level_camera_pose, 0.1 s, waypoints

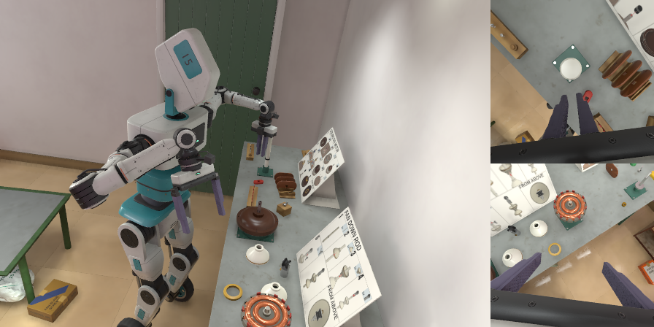R -46 704 894, 30 91 -28, -71 3 -70, 128. L 183 878 1723, 1 100 0, 81 -1 -58, 18. Base. Camera 1024, 5 48 87, 99 -11 0
R488676473530591472429503430128 L546719681501600500581499442018 B500500500

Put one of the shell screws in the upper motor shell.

L541719694501600500585499448018
